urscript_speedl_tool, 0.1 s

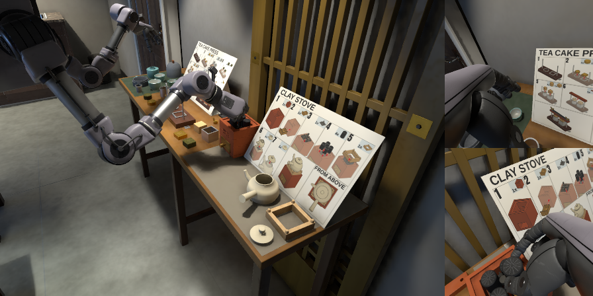R 61 467 972, 21 73 65, 90 11 -42, 14, tips 15 26 124, 22 64 126, 5 45 63, -12 43 55, -28 41 51. L -336 351 1489, 39 92 3, -22 12 -97, 96, tips 15 12 123, 26 -105 124, 5 -106 125, -16 -106 122, -40 -102 103. Base. Camera 646, 0 54 84, 100 0 0

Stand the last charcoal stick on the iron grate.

speedl(in_tool([-0.032, 0.000, 0.033, 0.00, 0.00, 0.00]), a=5) # right
rq_move(255) # right
set_thumb([0.000, 0.000, 0.000]) # right
set_index([0.000, 0.000, 0.000]) # right
set_middle([0.000, 0.000, 0.000]) # right
set_ring([0.000, 0.000, 0.000]) # right
set_little([0.000, 0.000, 0.000]) # right
speedl(in_tool([0.000, 0.000, 0.000, 0.00, 0.00, 0.00]), a=5) # left
rq_move(0) # left
set_thumb([0.000, 0.000, 0.000]) # left
set_index([0.000, 0.000, 0.000]) # left
set_middle([0.000, 0.000, 0.000]) # left
set_ring([0.000, 0.000, 0.000]) # left
set_little([0.000, 0.000, 0.000]) # left
set_base([0.000, 0.000, 0.00])
